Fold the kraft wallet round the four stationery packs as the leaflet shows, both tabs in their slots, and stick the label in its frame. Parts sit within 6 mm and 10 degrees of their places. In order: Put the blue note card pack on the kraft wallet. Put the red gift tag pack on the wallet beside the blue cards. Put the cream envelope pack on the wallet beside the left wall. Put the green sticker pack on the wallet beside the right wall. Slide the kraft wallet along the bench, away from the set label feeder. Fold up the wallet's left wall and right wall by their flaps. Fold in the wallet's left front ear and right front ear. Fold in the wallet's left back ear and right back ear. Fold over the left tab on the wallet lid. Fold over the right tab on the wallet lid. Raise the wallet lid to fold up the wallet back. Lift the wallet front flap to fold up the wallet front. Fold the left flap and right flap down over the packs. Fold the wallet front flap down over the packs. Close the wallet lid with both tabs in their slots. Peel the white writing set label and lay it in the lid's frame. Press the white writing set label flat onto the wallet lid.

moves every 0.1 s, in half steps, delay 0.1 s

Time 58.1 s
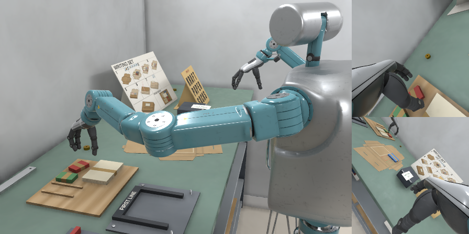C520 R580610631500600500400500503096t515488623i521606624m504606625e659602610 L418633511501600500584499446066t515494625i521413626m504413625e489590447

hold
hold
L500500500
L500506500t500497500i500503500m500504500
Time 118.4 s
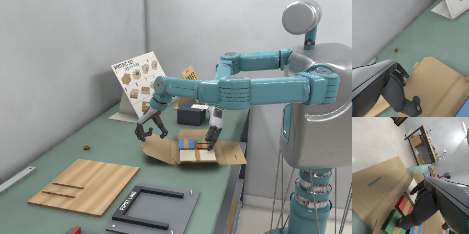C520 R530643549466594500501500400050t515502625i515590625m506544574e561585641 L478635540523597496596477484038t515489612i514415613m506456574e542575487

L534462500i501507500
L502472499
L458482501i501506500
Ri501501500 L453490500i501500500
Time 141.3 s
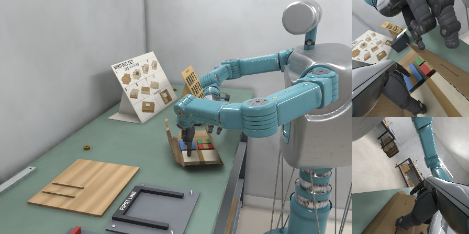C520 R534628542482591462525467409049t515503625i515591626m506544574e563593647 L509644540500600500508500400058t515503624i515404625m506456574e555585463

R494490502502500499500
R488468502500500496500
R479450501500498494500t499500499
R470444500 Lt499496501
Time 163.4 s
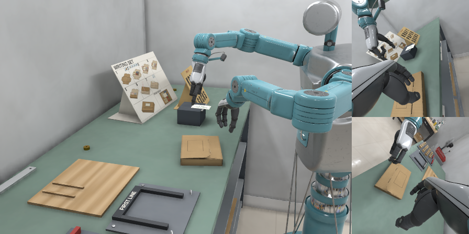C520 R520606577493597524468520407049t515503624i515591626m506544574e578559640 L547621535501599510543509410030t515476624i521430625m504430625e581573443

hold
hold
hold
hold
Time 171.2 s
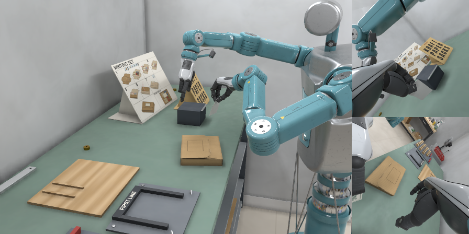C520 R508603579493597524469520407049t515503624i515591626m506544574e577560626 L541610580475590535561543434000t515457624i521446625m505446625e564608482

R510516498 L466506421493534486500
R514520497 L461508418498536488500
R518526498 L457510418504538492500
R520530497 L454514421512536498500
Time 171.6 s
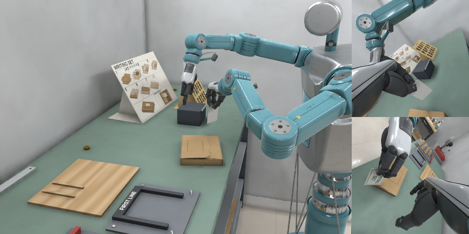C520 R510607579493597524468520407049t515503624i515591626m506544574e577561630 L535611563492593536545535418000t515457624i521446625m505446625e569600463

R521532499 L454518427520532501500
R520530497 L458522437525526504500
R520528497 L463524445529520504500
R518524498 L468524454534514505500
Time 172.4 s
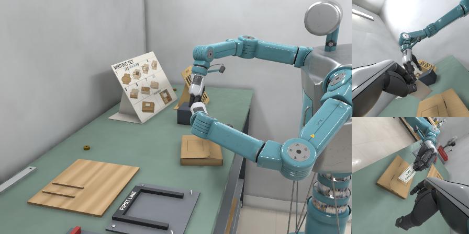C520 R518619578493597524468520407049t515503624i515591626m506544574e578565638 L519619541503570572519570431000t515457624i521446625m505446625e581614457

R512516498 L480522475531506503500t499493497i500507497m500503498
R508510499 L488516485518504502500
L495506498507502502500
L500500500
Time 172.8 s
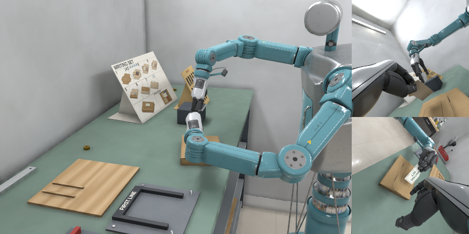C520 R520621577493597524468520407049t515503624i515591626m506544574e578566640 L516623537504555583515582445000t515457624i521446624m504446625e582621464

R500500500
Lt500493498i500505498
hold
L501500502
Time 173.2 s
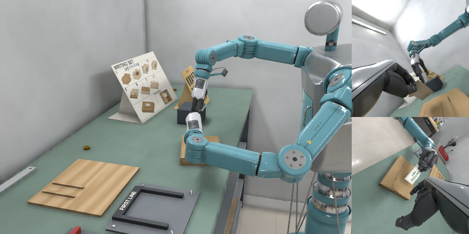C520 R520621577493597524468520407049t515503624i515591626m506544574e578566640 L516623537504555584514582445000t515457624i521446624m504446625e582622464

R498500501
hold
hold
Lt500496499i499503499m500503499
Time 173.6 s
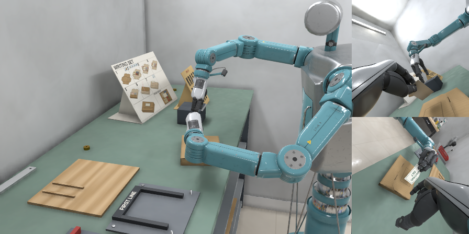C520 R520621577493597524469520407049t515503624i515591626m506544574e578566640 L516623537504555583514582445000t515457624i522446624m504446625e582622464

hold
R500508494 L500510500499502503500
R501522480 L500528500500504511500
R500528477 L499538496502504510500
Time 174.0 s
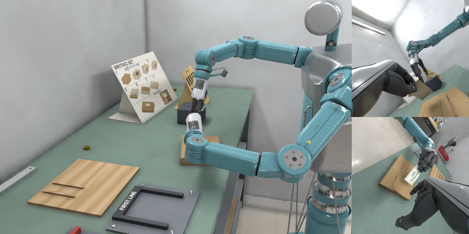C520 R520623576493597524469520407049t515503624i515591626m506544574e578566640 L516624537504555583512582445000t515458624i521446625m504446625e582622465

R499522479 L499534492
R501516485 L502528489
R501514485 L502526489499500503500
R500516483 L502526489
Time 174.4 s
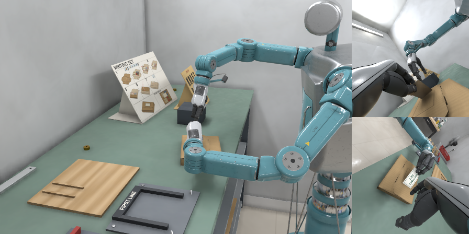C520 R520627572493597524468520407049t515503624i515591626m506544574e577569636 L516631535503555584509583445000t515458624i521446625m504446625e582624467

R499518481 L500524489500500500500
R499514485 L501518491
L500510496
Le498494494
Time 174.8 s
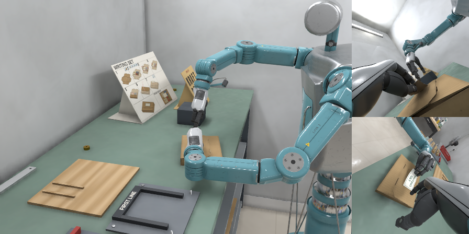C520 R520630569493597524469520407049t515503624i515591626m506544574e576571633 L516636533503555584508583445000t515458624i521446625m504446625e582625468

hold
hold
hold
R498514460
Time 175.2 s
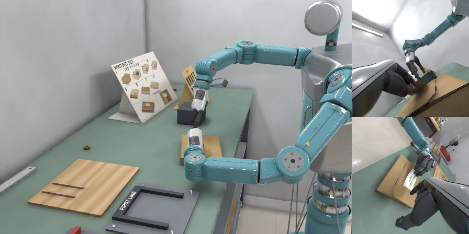C520 R520630569493597524469520407049t515503624i515591626m506544574e576571633 L516636533503555584508583445000t515458624i521446625m504446625e582624467

R498526426e489512429
R499530439 L499500498
R500526477
R502524499
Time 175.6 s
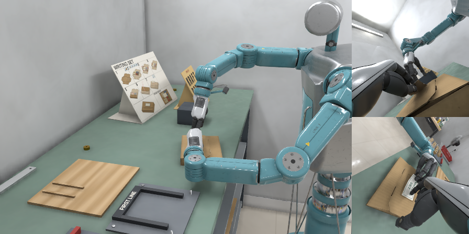C520 R520635558493597524469521407049t515503624i515591626m506544574e575573623 L516636533503555584508583445000t515458624i521446625m504446625e582624467

R500520500
R500514500
hold
Ri501502500
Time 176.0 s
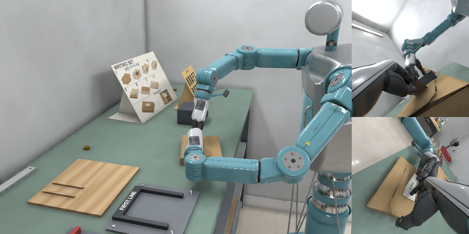C520 R520637558492597522468519407049t515503624i515589625m506544574e575575623 L517636533503555584508583445000t515458624i521446625m504446626e582624467

Ri501503500
Lt500496499i500502499m500502499
Lt500499500i500501500m500501500
Ri501504500 Lt500501500i500499500m500499500
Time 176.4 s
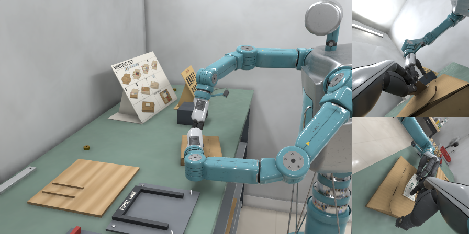C520 R520637558492597522468519407049t515503624i515589626m506544574e575575624 L517636533503555584508583445000t515458624i521446625m504446626e582624467

Lt500502500i500499500m500499500
Lt500502500i500498500m500498500
Ri501505499 Lt500503500i500497500m500497500
Lt500508500i500494500m500494500
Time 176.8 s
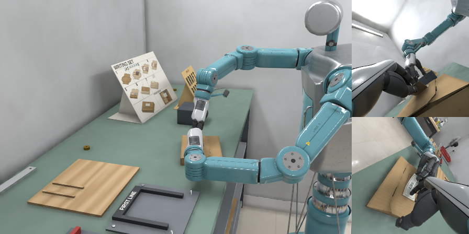C520 R520637558492597522468518407049t515503624i515589626m506544574e575575624 L517636533503555584508583445001t515460624i521444625m504444626e582624467

Lt500512500i500492501m500493500
Ri500505500 Lt500512500i500494501
Lt500509499
Ri500505500
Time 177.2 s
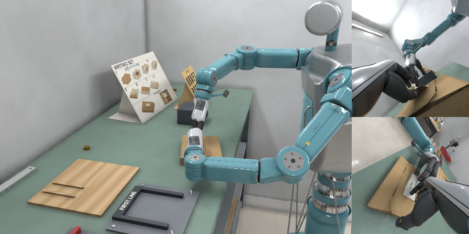C520 R520637558492597522468519407049t515503624i515590625m506544574e575575624 L517636533503555584508583445020t515472625i521437625m504437626e582624467

L499500496t501502499
Lt501500500
Lt501499500
Lt501498501
L499500496t501497501
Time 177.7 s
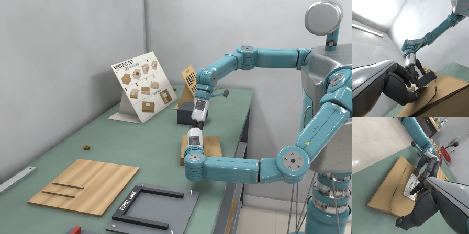C520 R520637558492597522468519407049t515503624i515590625m506544574e575575624 L517636533503555584508583445022t515474624i521437626m504437626e582624467

L498500494t501497500
L499500492t501497500
L498500488
L498500484t501498500
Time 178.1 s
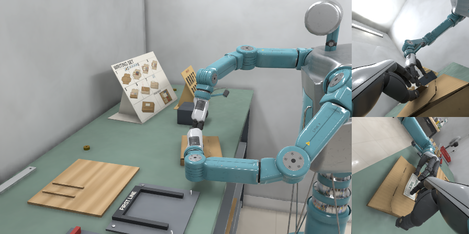C520 R520637558492597522468518407051t515503624i515593625m506544574e575575624 L516636532503555584508583445019t515471624i521437626m504437626e582624467

L498500484
L499502485
Ri501502500 L498502488t499500500
Ri501501500 L499500492
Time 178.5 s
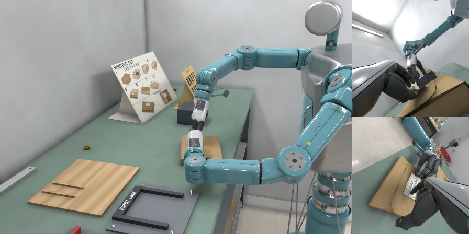C520 R520637558492597522468518407051t515503624i515593625m506544574e575575624 L516636529503555584508583445018t516469624i521437626m504437626e582623466

Ri501501501 L499500496
Ri501500501
hold
Ri501500500
hold
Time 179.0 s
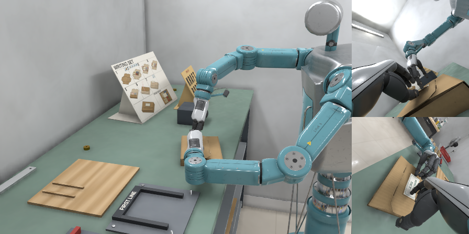C520 R520637557492597522468518407050t515503624i515592626m506544574e575575624 L516636528503555584508583445018t515469624i521437626m504437626e582623466

Ri501500500 L498500490494494502500
Ri501499500 L499496468486482507500
L498494460483478511500
R501512502 L498498467486482509500
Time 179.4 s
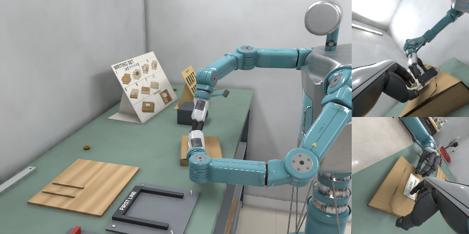C520 R520637557492597522468518407050t515503624i515592626m506544574e575575624 L516635524494560579510580440018t515469624i521437626m504437626e586623461

R500510500i501499500 L499506479493488505500
R499510498506498498500i501499500 L499516485496494501500
R491508486e501518474 L499520492498498501500
R481508471504498499500e500528449 L499512496
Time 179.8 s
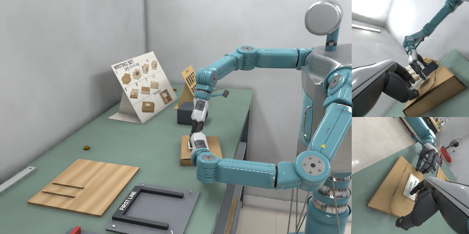C520 R519637557492597523469519407049t515503624i516590625m506544574e575575623 L516637519486564575512577437017t515469624i521437626m504437626e591622455

R478508459i500503500e504528437
R489508453i500505500e503522433 Lt500504501
R497510452i499508499e507514438 Lt500505501
R502510454i500512499
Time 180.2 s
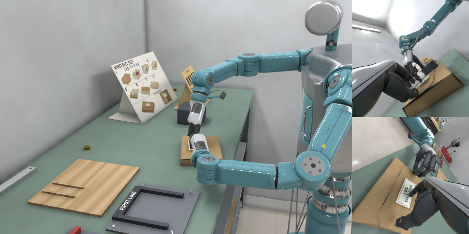C520 R516637548492597523469520407045t515503624i515582626m506544574e575580612 L516638519486564575512577437015t515467624i521437626m504437626e591623455

R510510464i500513499 Lt500506501
R522508479i500511499
R529508491 Lt499507502
R526508501i502507500 Lt499508502
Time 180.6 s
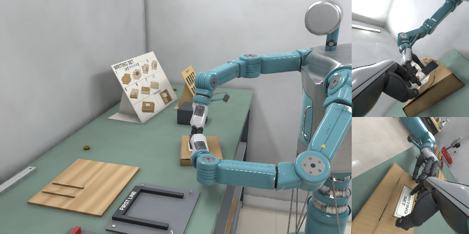C520 R519637542492597523469519407051t515503624i513593625m506544574e576580606 L515638519486564575512577437015t516467624i521437626m504437626e591622456

R521508516
R514506533i503500501e495510544 Lt499508501
R509506548i504495501 Lt499509501
R504508556i503492501
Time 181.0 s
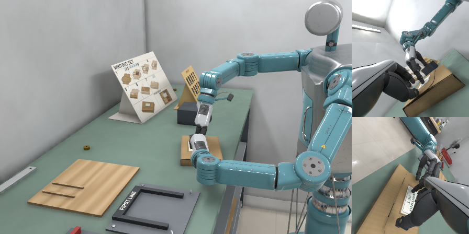C520 R522637546492597522469519407055t515503624i515601624m506544574e575580614 L516638519486564575512577437016t516467624i521437626m504437626e591623455

R501508555i502490501 Lt499510502
R499508549i501490501
R493508539i500491501 Lt498510502
R486508525i500492501
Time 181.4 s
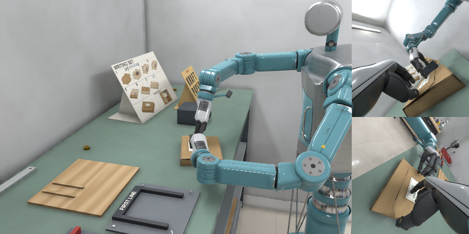C520 R522637557491597522470519407051t515503624i516594624m506544574e575581625 L516637519486564575512577437017t515468624i521437626m504437626e591623455

R477508513i500493501
R472508504 Lt498510502
R473508491i499497501
R483508470i499500501 Lt499511502
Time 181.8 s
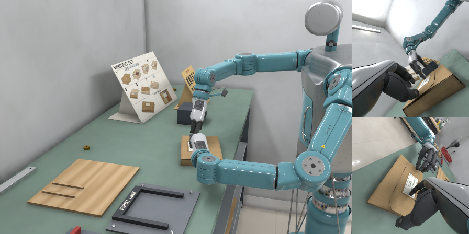C520 R518638558492597523470519407047t515503624i517585626m506544574e575582623 L516637519486564576512577437017t515469624i521437626m504437626e591623455

R491506465i499504501 L497506499t499511501
R496504478i499508500 L497504499
R498492494502500499500i499511499 L499494498t498511501
R498474501i499511499 L498476494
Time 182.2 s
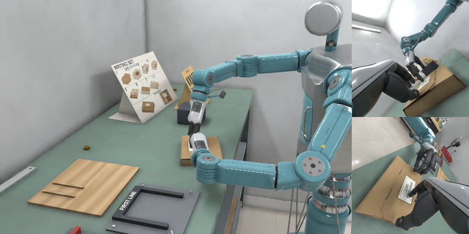C520 R516637553493597523470520407046t515503624i515584626m506544574e575582615 L515637519486564575512577437019t515471624i521437626m504437626e591623455

R498468501 L498472494
Ri500501500 Lt500499500
Ri500499500 L500496500t501493499
R500500500 Lt501491499
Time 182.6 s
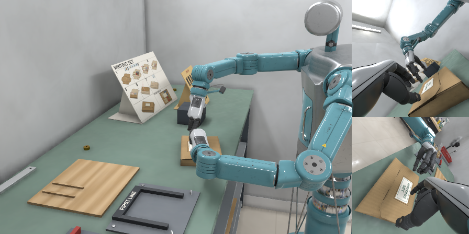C520 R516633553493597524470520407050t515503624i515592626m506544574e575580615 L515633518486564575512576437026t514478625i521437626m504437626e591621454

hold
R502488512 L500488494t501503500i500494500m500494500
R506466534e500474540 L499468481t500510500i500488500m500488500e500480483
R510450550 L498452471t500516500i500484500m500484500e501472478
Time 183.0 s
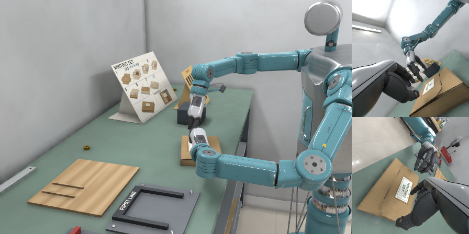C520 R517631555493597524470521407050t515503624i515591626m506544574e575579616 L515631517486564575512577437025t515473625i521434626m504434626e591621454

R511446553 L499448468e499472479
R510448552 L499450468
R510448552 L497450469
R508458540 L498462477
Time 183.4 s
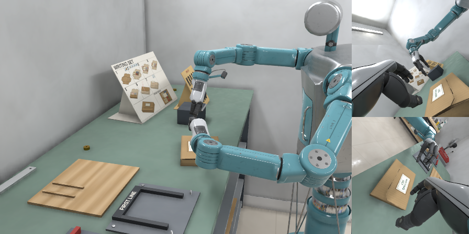C520 R519619566492597524470520407050t515503624i515591626m506544574e575572629 L515620510486564575512576437052t515487625i521420626m504420626e590615449

L500482489
R501498504
hold
R500500500
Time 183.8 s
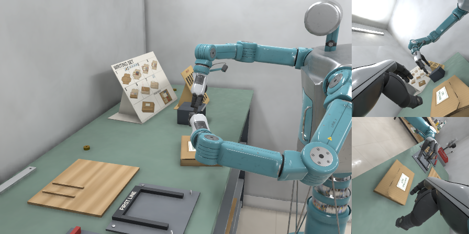C520 R520615570493597524470521407050t515503624i515591626m506544574e576570634 L515616508486564575512577437053t515487625i521420626m504420626e590612448

hold
hold
hold
hold
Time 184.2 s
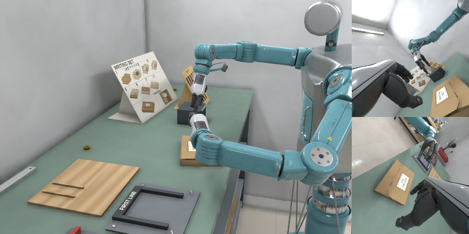C520 R520615570493597524470521407050t515503624i515591626m506544574e576570633 L515616508486564575512577437053t515487625i521420626m504420626e590613448

hold
hold
hold
hold
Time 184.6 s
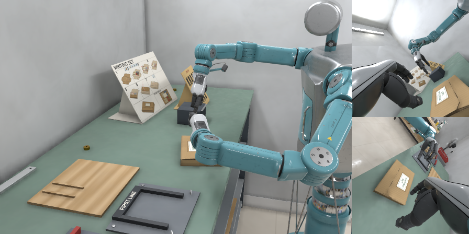C520 R520615570493597524470521407050t515503624i515591626m506544574e576570633 L515616508486564575512577437053t515487625i521420626m504420626e590613448

done
